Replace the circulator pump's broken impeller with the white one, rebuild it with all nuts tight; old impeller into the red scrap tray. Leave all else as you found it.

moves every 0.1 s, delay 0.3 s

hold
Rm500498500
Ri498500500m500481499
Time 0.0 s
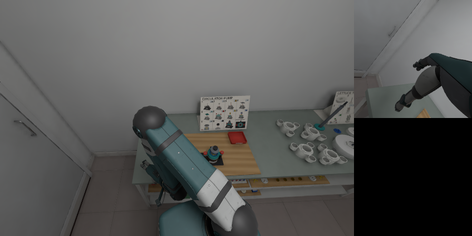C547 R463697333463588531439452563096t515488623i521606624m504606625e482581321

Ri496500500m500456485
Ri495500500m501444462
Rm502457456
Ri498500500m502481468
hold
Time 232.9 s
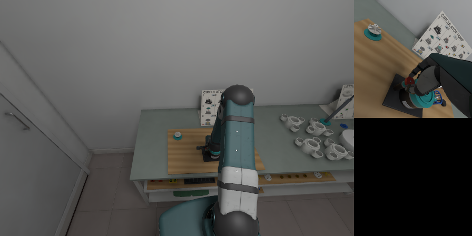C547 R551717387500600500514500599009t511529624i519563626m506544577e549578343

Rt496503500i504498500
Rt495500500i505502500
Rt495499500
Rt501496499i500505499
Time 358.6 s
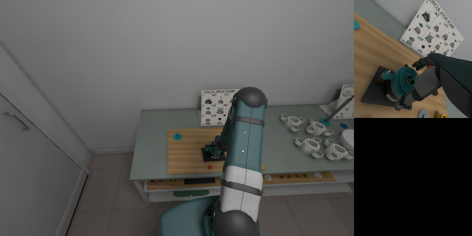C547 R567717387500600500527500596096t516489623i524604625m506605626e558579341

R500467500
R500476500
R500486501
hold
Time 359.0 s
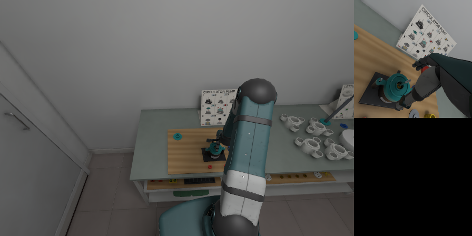C547 R567702387500600500527500596096t515489623i523605624m506605626e556566334

R500499500
hold
hold
hold
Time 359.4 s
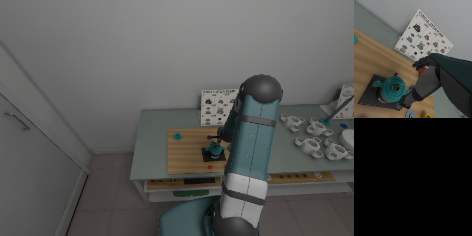C547 R567696387500600500527500596096t515489623i523605624m506605626e555561330

Ri499501500m500492500
Ri496501500m499465492
Rt500499500i494501500m499444470
Ri493500500m500450453
Rm501473458
hold
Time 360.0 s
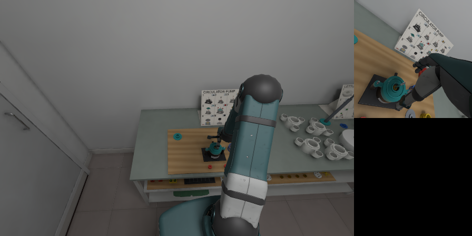C547 R567696387500600500527500596091t515489623i521606624m505583623e555561330

Rm501499492
hold
Rt500502501i500496501m500500499
R497500493t500512502i500482502
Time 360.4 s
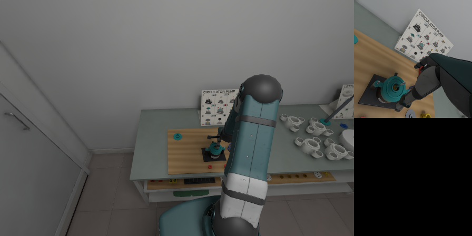C547 R567697387500600500527500596072t515488623i515605624m506544576e555561330

R493500483500499500500t500512501
R487500470t500513501i500486501
R482500460500498500500i500489500
R481509456i500489500
R482521458500498500500t500502498i500490500
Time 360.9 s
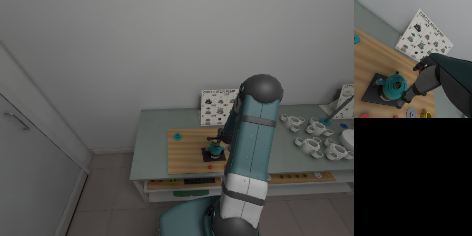C547 R566697384500600500526500597057t515495624i515591626m506544575e554560329

R487535471t500507499i500495500
R494544487t500509500i500496500
R498548496t500511500
R499547499t500505500
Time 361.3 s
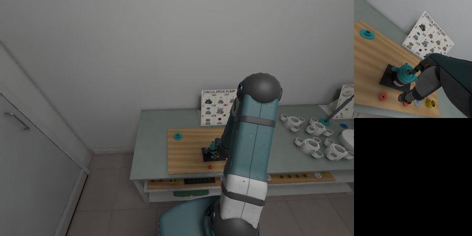C547 R558700367501600501524499597042t516504625i515578626m506544575e553560330

R499538499t500504500i500493499m500500499
R500527500t500503500i499500500
R500515500t500504500
R500506500i500503500m500500501
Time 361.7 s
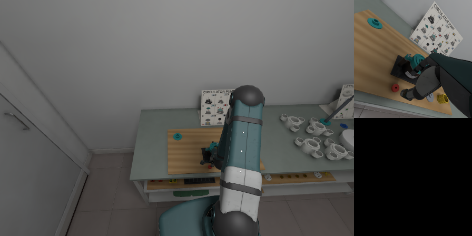C547 R557720363500600500523500597030t516514625i516575626m506544575e556579343

hold
hold
hold
hold
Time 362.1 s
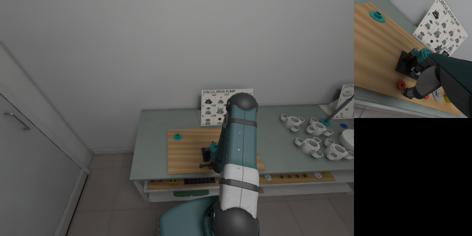C547 R556728363500600500523500597026t516518625i515574626m506544574e556588346

R500507499
R500515499
R501521500
R500523500
R500519499
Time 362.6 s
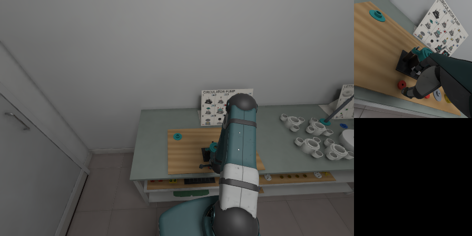C547 R557730363500600500523500597026t516519625i515574625m506544575e557589347

R500512500
R500506500
R500502500
hold
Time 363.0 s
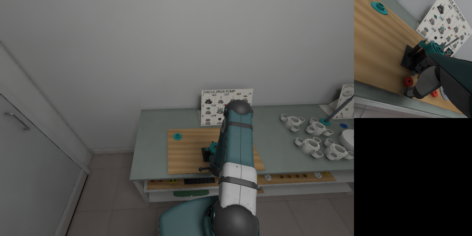C547 R557738362500600500523500597026t516519625i515574625m506544575e557598349

hold
Rt500505500i500495500
hold
Rt500506500
Rt499505500i499495500
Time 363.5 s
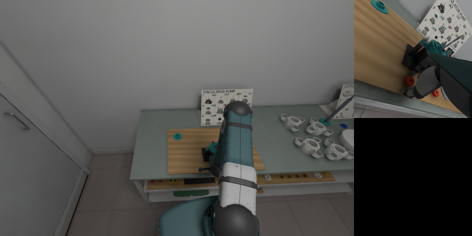C547 R557739363500600500523500597025t516519625i515574625m506544575e557600350

Rt499505500i499495500
Rt500505500i500495500
Rt500505500i501494500
Rt500503500i500497500
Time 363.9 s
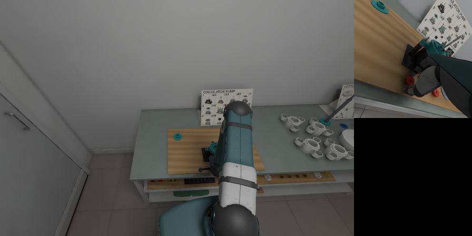C547 R557739363500600500523500597016t515525625i515568625m506544575e557600350

Rt500504499i500496499m500500499
Rt501508497i501492497m500500497
Rt501511497i502489497
Rm500500497
Rt501511497m500500497
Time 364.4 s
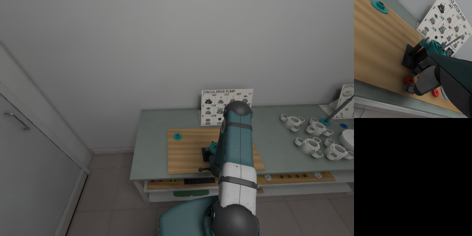C547 R557739363500600500523500597011t515528625i515565626m506544574e557600350

Rm500500497
Rm500500497
hold
Ri501489497m500500497
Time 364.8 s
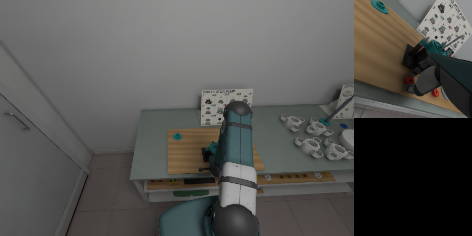C547 R557739363500600500523500597010t515529624i516564626m506544570e557600350

hold
hold
Rm500500497
R500496500
R500488500
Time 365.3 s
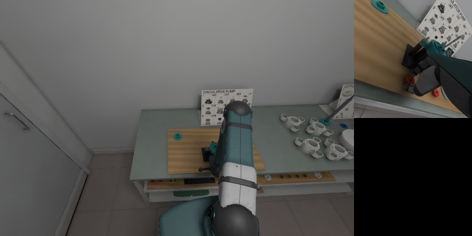C547 R557739363500600500523500597010t515529624i515564626m506544567e557600350

R500478500m500501498
R500468500
R500461500
R500459500
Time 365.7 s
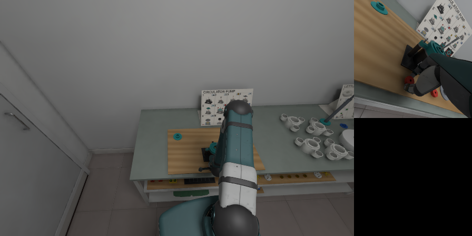C547 R557737363500600500523500597010t515529624i515564626m507544564e557597349

R500458500
R500457500
R499457503
R498456509499499500500
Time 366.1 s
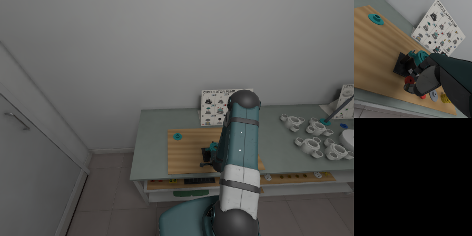C547 R557721363500600500523499597011t515529624i515564626m507545562e556581343

R496462520499497500500
R493475534500496500500
R491487543500495500500
R491495543500496500500
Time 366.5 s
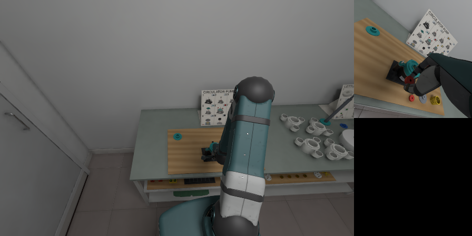C547 R556703364500600500523500597011t515529624i515564626m507545562e553562332

R492503534500497500500
R494512523500498500500
R497522513
R499532505
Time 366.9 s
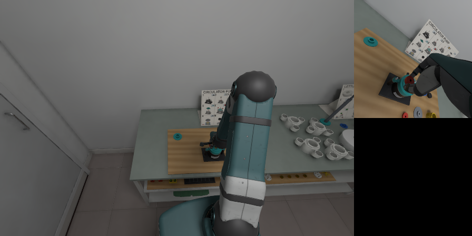C547 R553696380500600500517500599011t515529624i515564626m507545562e548558328

R499532501
R499525500
R500515500
R500507499
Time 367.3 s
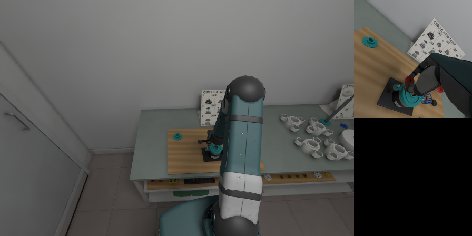C547 R552704387500600499515501599011t515529624i515564626m507545562e548566336

hold
hold
hold
R501503501
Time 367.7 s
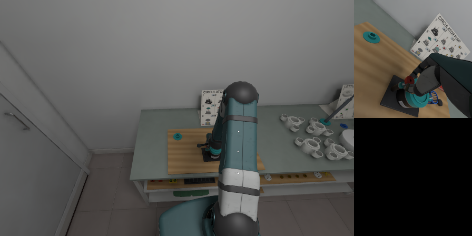C547 R552712387500600500515500599011t515529624i515564626m507545562e549573340

R502507501
R501509501
R500508500
R500507500
R500507500
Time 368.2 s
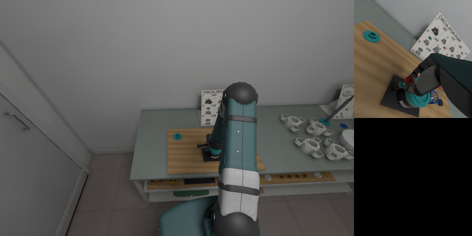C547 R552713387500600500515500599011t515529624i515564626m507545562e549574341

hold
hold
hold
Rt501510497m500500501
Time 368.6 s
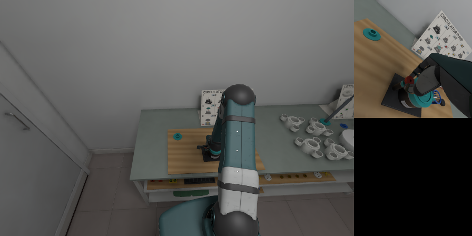C547 R552717387500600500515500599011t516529624i515564626m507545562e549577343

Rt500500499i500500499m500500502
Rt500495500i500505500m500500503
Rt496496500i504504500
Rt490499500i510501500m500500502
Rt486504500i514496500m500500502
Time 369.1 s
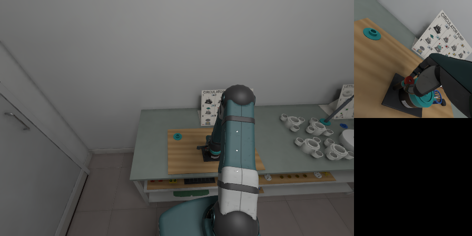C547 R552717387500600500515500599012t516527624i515565625m507545564e549578343

Rt486507500i512494500
Rt493509500i506493500m500500502
Rt502511500i499490499
Rt508512499i494488497
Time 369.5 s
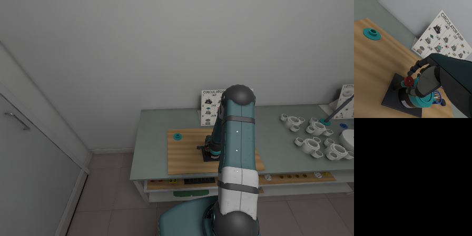C547 R552717387500600500515500599014t504527624i527565625m507545566e549578343

Rt511508500
Ri494492497
Rt510506499m500500501
Rt510507498i494492497
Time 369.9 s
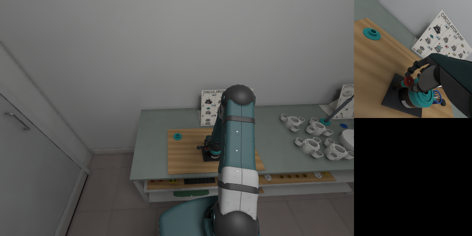C547 R552717387500600500515500599001t502535624i529558625m507545568e549578343

Rt511508497i494491496
Rt512508497i494491496
Ri494491496
Rt511511497i495490497
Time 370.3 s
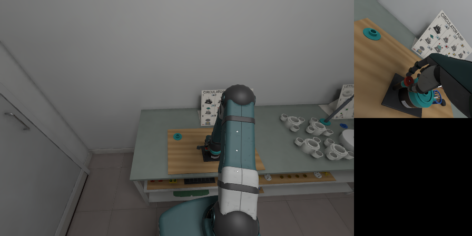C547 R552717387500600500515500599006t505532625i525561626m507545569e549577343

Ri496489497
Rt504500500i496501500
R500500500t503497500i498502500
Rt502495499i500505499
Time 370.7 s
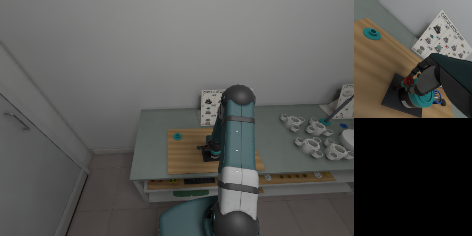C547 R552717387500600500515500599010t512529625i518563626m507545569e549578343

Rt500497499i502504499
Rt493499500i507502500
Rt487503500i512497500
Rt485507500i514493500
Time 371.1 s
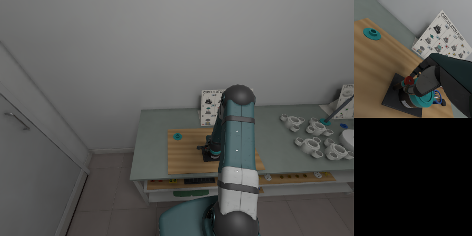C547 R552717387500600500515500599015t516525624i515567625m507545569e549578343

Rt490508500i509492500
Rt499509499i502491499
Rt506511499i495489498
Rt509512499i493488497
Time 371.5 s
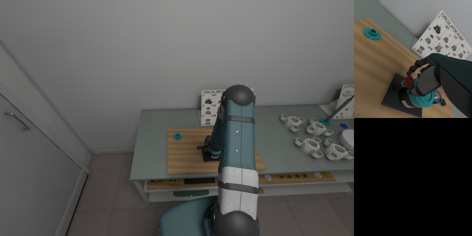C547 R552717387500600500515500599011t502528624i529564625m507545569e549578343

Rt510507500i494491498
Ri495492497
Rt511506499i495492497
Rt511507498i494492496
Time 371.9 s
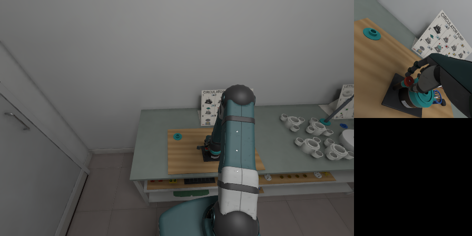C547 R552717387500600500515500599002t502535624i528559626m507545569e549578343

Rt512508497i493491496
Rt512509497i493491496
Rt512510497
Ri496489496
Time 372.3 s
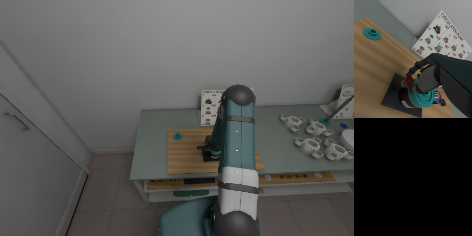C547 R552717387500600500515500599006t505532625i525561626m507545569e549578343

Rt508512496
Rt503499500i497501500
Rt502496500i499504500
Rt500496500i500505500
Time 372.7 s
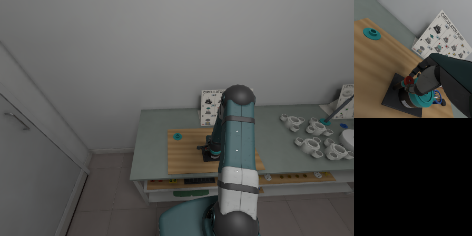C547 R552717387500600500515500599010t513529625i517564626m507545569e549578343

Rt496497500i505503500
Rt489501500i510499500
Rt485505500i514495500
Rt487507500i512493500
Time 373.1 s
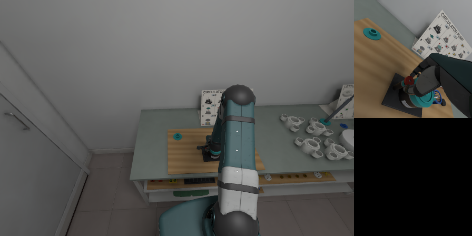C547 R552717387500600500515500599016t515525625i515568626m507545569e549578343

Rt495509499i505492499
Rt504511499i497489498
Rt509513499i493487497
Rt511507500i494491498
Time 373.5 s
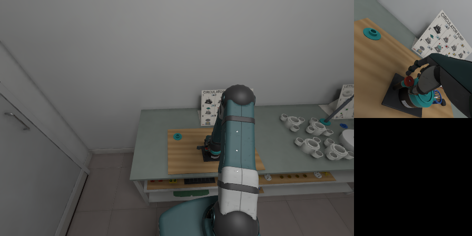C547 R552717387500600500515500599010t499529625i531563626m507545569e549578343

hold
Rt511506499i495492497
Rt511507498i495492496
Rt512508497i494491496
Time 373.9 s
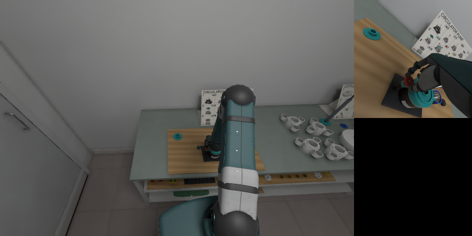C547 R552717387500600500515500599003t502534625i528559626m507545569e549578343

Rt512508497i494491496
Rt512509497i494490496
Rt512510497i495490496
Ri496489497
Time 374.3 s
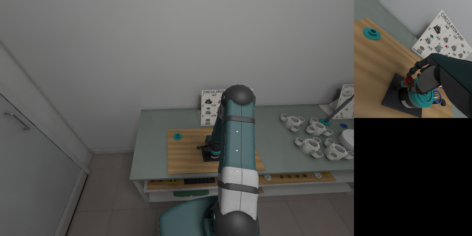C547 R552717387500600500515500599007t506532624i524562626m507545569e549578343

Rt504500500i496501500
Rt502497500i498503500
Rt501495500i500504500
Rt498497500i503503500
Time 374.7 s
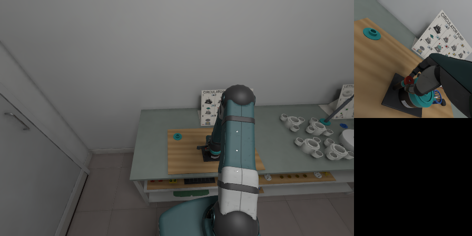C547 R552717387500600500515500599011t514529625i516564626m507545569e549578343

Rt492499500i509501500
Rt486504500i513497500
Rt486507500i513493500
Rt492508499i508492499
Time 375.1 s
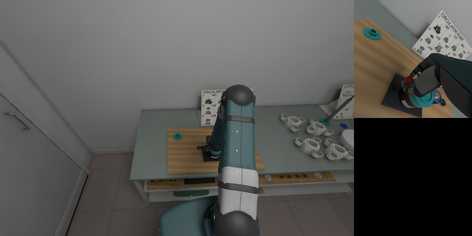C547 R552717387500600500515500599017t514525625i517568626m507545569e549578343

Rt501510499i500491498
Rt507512499i494489497
Rt509512499i493488497
Rt510507500i495491498
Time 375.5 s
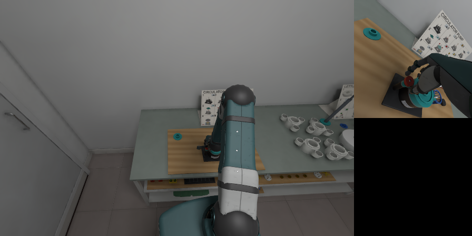C547 R552717387500600500515500599007t500531625i531561626m507545569e549578343

Rt510506499i495492497
Rt511506499i494492497
Rt512507498i494492496
Rt512508497i494491496
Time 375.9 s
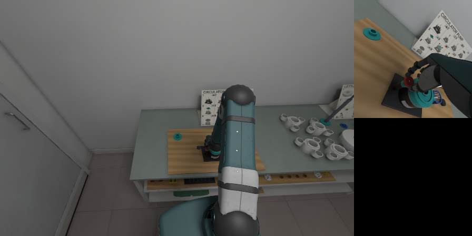C547 R552717387500600500515500599003t502534625i528559626m507545569e549578343

Rt512509497i494491496
Rt512510497i494490497
Rt511511497
Ri497489497
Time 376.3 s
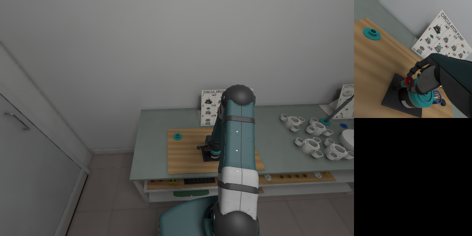C547 R552717387500600500515500599008t507531624i523562626m507545569e549578343

Rt503498500i498502500
Rt501495499i499504499
Rt499496500i501504500
Rt494498500i506502500
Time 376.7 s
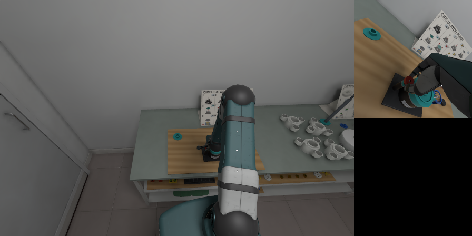C547 R552717387500600500515500599011t515529625i515564626m507545569e549578343

Rt488502500i511498500
Rt485506500i514494500
Rt489508500i510493500
Rt497509500i503492499
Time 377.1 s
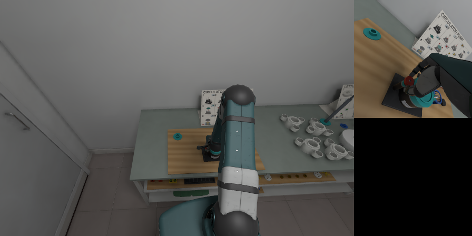C547 R552717387500600500515500599017t512525625i519568626m507545569e549578343

Rt506511499i497490498
Rt510512498i494488496
Rt510507499i494491497
Rt510506499
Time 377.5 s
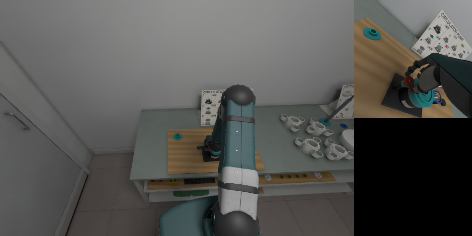C547 R552717387500600500515500599004t500533625i530560625m507545569e549578343

Rt510506499i494492497
Rt511507499i494492497
Rt512508498i494492497
Rt512509497i494491496
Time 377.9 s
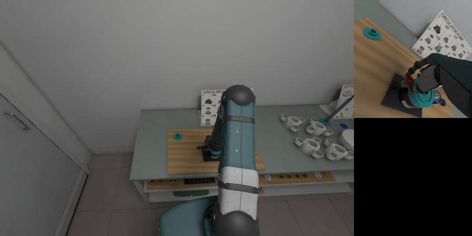C547 R552717387500600500515500599004t503533624i527559626m507545569e549578343

Rt512510497i495490496
Ri496489496
Rt510512497i497489497
Rt504499500i497501500
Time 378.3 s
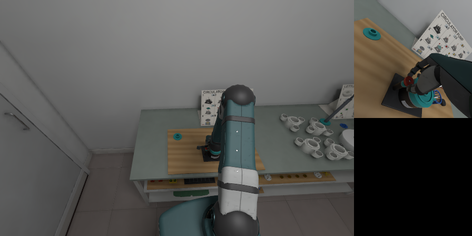C547 R552717387500600500515500599009t508530625i521563626m507545569e549578343

Rt503496500i499504500
Rt501495499i500504499
Rt497497499i504503499
Rt490500500i509500500
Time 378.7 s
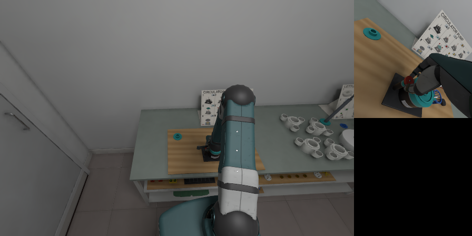C547 R552717387500600500515500599012t514528625i515565626m507545569e549578343

Rt485505500i513496500
Rt487507500i513493500
Rt494509500i507492500
Rt502510500i499490499
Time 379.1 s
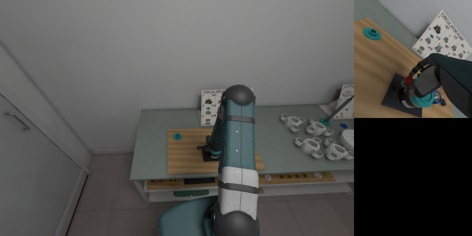C547 R552717387500600500515500599017t509525625i522568625m507545569e549578343

Rt508512499i493488498
Rt511508499
hold
Rt510507499i495492497
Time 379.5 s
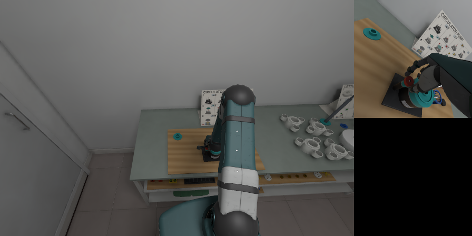C547 R552717387500600500515500599003t501534625i530559625m507545569e549578343

Rt510507498i494492496
Rt511508498i494492496
Rt512509497i494491496
Rt512510497i494491496
